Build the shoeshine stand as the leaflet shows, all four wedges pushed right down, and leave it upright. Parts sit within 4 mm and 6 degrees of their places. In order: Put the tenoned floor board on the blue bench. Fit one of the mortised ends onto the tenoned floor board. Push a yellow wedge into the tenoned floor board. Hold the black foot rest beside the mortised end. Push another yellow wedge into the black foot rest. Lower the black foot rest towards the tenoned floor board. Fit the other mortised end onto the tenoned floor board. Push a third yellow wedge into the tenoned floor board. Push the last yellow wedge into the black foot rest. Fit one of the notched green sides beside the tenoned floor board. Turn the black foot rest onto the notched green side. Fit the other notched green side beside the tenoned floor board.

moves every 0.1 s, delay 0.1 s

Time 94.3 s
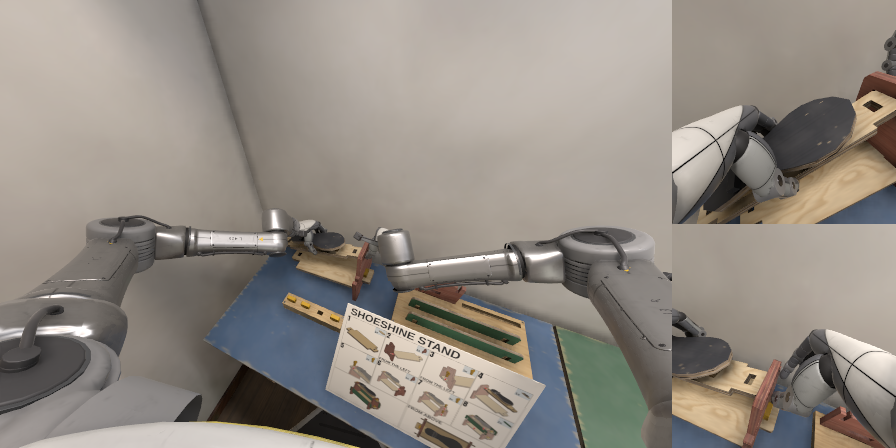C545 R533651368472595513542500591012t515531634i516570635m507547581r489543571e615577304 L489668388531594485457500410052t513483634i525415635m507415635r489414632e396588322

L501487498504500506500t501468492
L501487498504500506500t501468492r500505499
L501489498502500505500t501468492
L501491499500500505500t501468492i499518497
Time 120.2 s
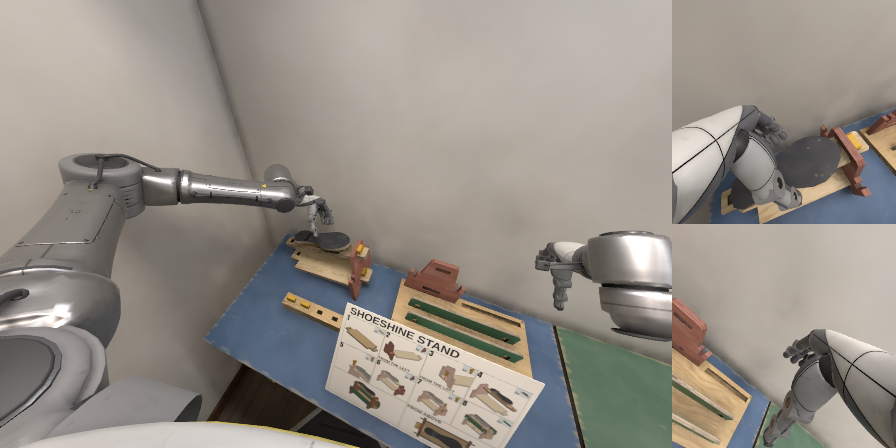C545 R630618320523597490540500592104t509490633i525612635m506612635r488613632e655524239 L495639386528585456459469414079t511497634i525401636m507401635r489401632e402558335

L521480488483501502500
L525479479486500502500
L530478471492500501500
L532480464500500501500e510486505
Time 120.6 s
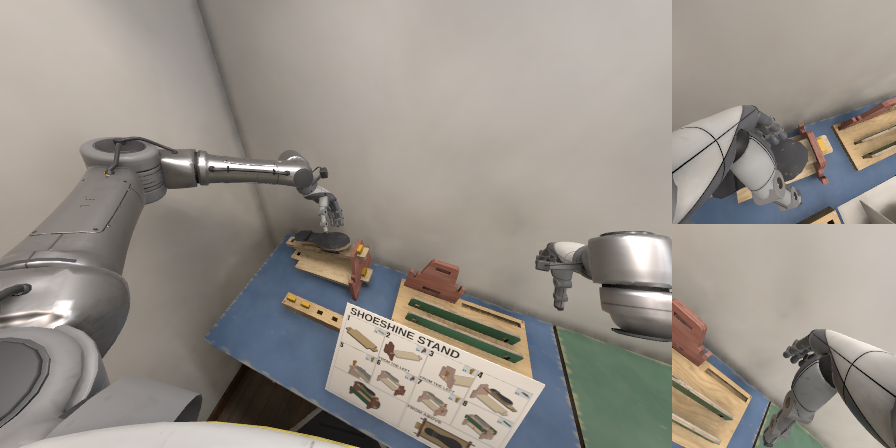C545 R630617320523597490540500592104t509490633i525612635m506612635r488613632e655524239 L504631379526576441460453422079t511497634i525401636m507401635r489401632e409555339

L532482459507500500500
L530483457512500498500
L527486457515501497500
L527490458517501496500
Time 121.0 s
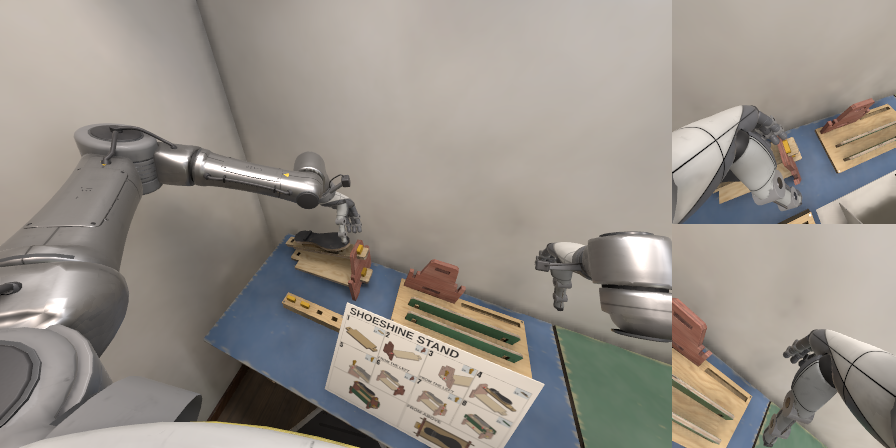C545 R630618320523597490540500592104t509490633i525612635m506612635r488613632e655524240 L517624363526583451460463416079t511497634i525401636m507401635r489401632e410550340

L530494460517500495500
L534499464516499494500
L539506469514499492500
L542515479511499490500
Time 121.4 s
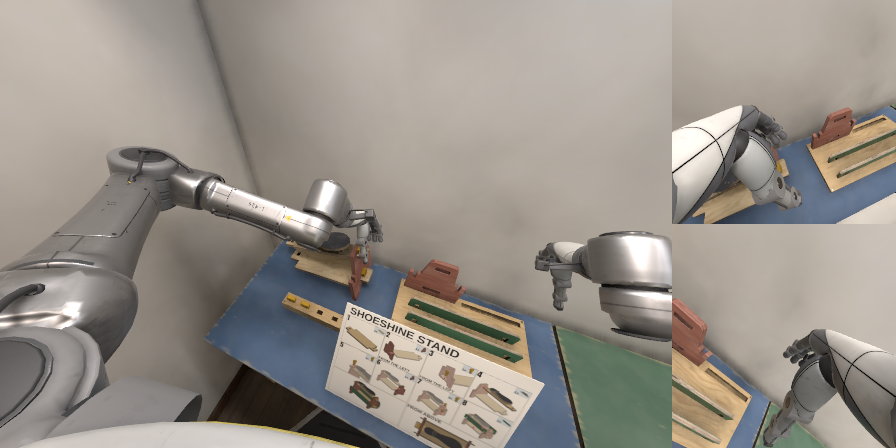C545 R630618320523597490540500592104t509490633i525612635m506612635r488613632e655524240 L532623348533591473458488410079t511497634i525401636m507401635r489401632e414560341

L542523492506499489500
L539529504502499489500e525548492
L534532513499499489500e521542490
L529533518497499489500e518538488
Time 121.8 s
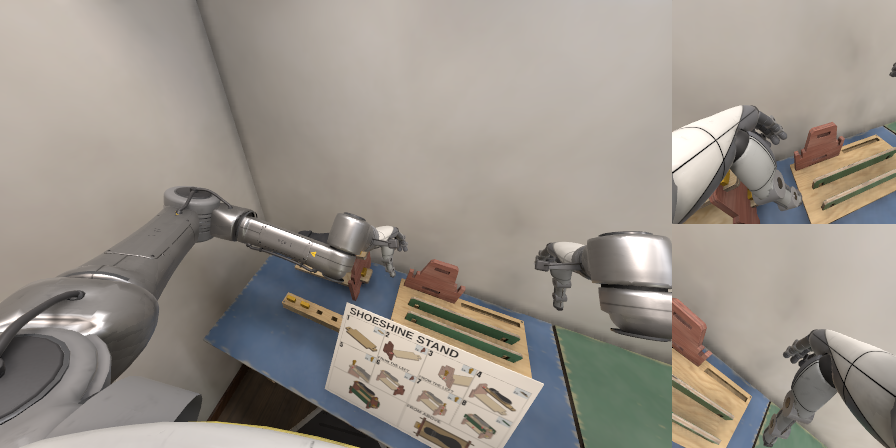C545 R630618320523597490540500592104t509490633i525612635m506612635r488613632e655524240 L550633346546586480459501409079t511497634i525401636m507401635r489401632e426582340

L526533520495499490500
L525532520495499490500
L524531520496499490500
L521527518496499491500
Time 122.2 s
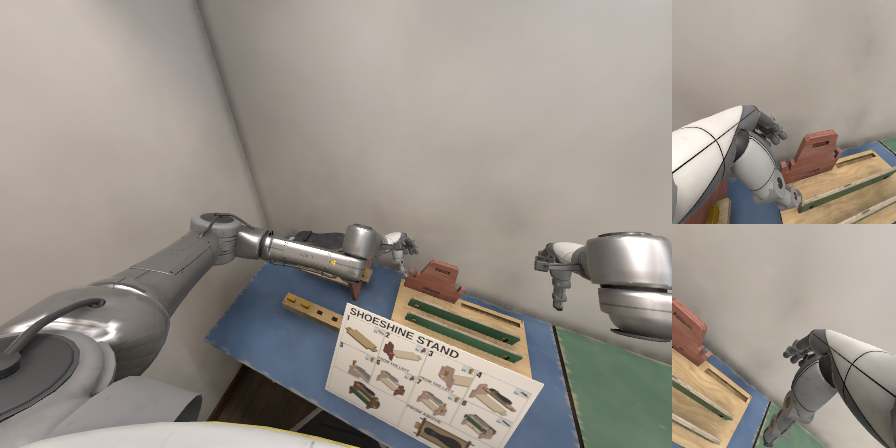C545 R630618320523597490540500592104t509490633i525612635m506612635r488613632e655524240 L563646354558577474459500409079t511497634i525401636m507401635r489401632e435596335

L517523515497499493500
L510516510498499495500
L503508505
hold
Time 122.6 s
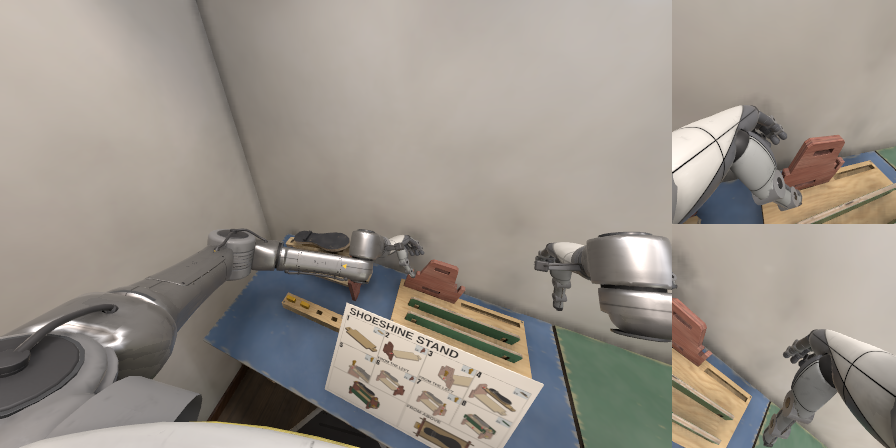C545 R630618320523597490540500592104t509490633i525612635m506612635r488613632e654524240 L570654359564570470459499409079t511497634i525401636m507401635r489401632e442605330

L498499500501499500500
hold
hold
hold
hold
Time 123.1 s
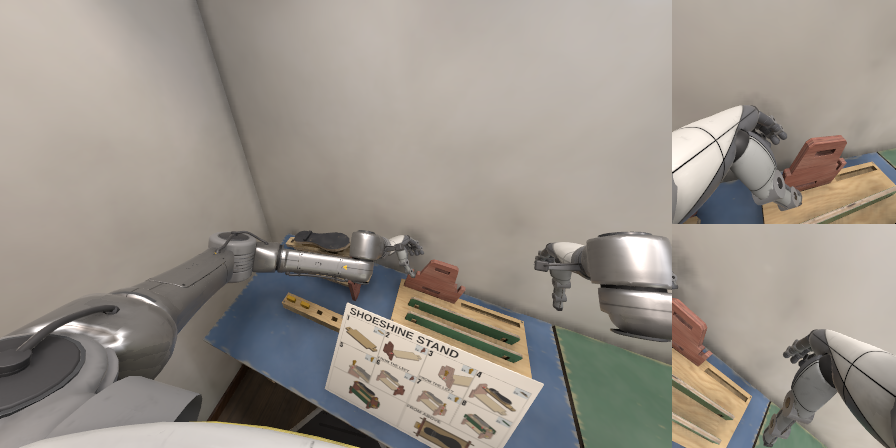C545 R630618320523597490540500592104t509490633i525612635m506612635r488613632e655524240 L571654360565571471460500409079t511497634i525401636m507401635r489401632e442606329

L497500501
hold
hold
hold
L502503499t500497500i500502500m500502500r500501500
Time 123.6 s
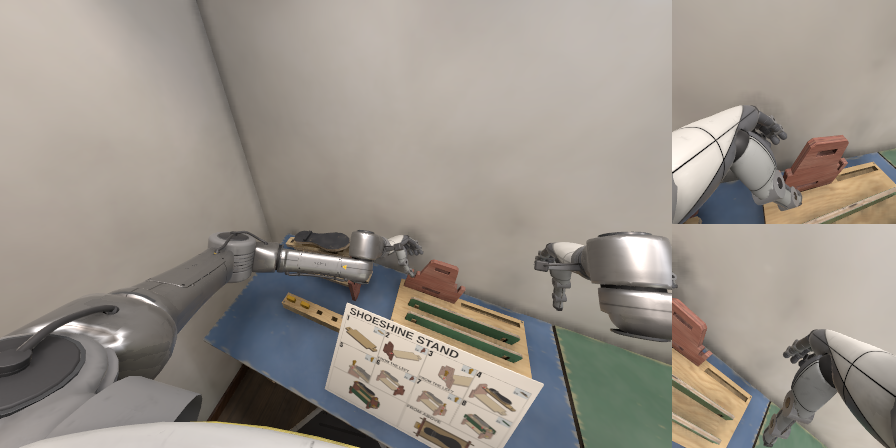C545 R630618320523597490540500592104t509490633i525612635m506612635r488613632e655524240 L570655360565571471460500409079t511497634i525401636m507401635r489401632e442606329

L506507499t501494500i500505500m500506500r500505500
L509509498t501491500i500508500m500509500r500508500
L511509498t502489500i500510500m500511500r500510500
L511510498t502489500i500511500m500511500r500511500
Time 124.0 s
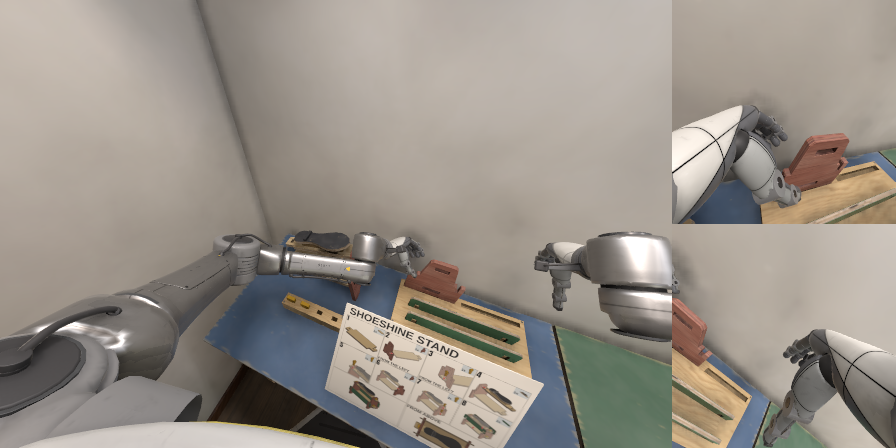C545 R630618320523597490540500592104t509490633i525612635m506612635r488613632e655524240 L573658360564571471459500409065t512490634i525408636m507408635r489407632e447608328

L510510498t502489500i500511500m500511500r500511500
L510510498t500498500i500502500m500501500r500506500e516504497
L510510497t501488498i500507499m500504499r500505500
L510510496t500501500i500503500m500502500
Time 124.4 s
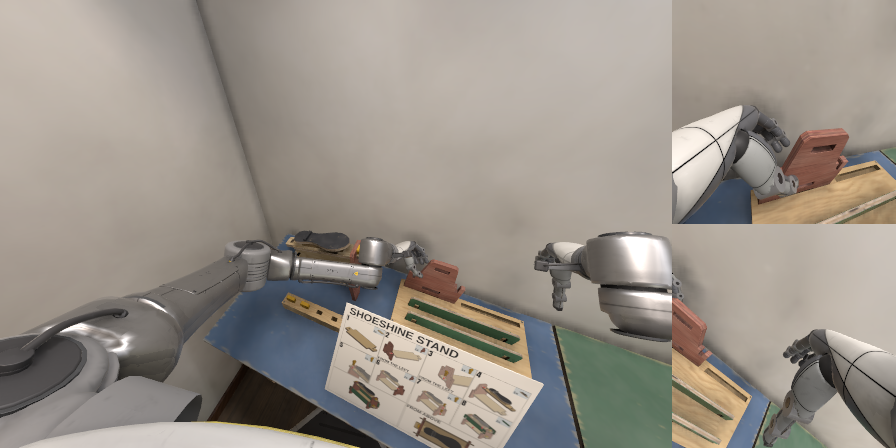C545 R630618320523597490540500592104t509490633i525612635m506612635r488613632e655524240 L578662360565571471459500409045t514479634i525418636m507419635r489418632e451610326

L509511495t500499501m500504500
L509510494t500494500i500505500m500503500
L509510495t500500501i501500500m500501500
L509510494t500501500i500499500
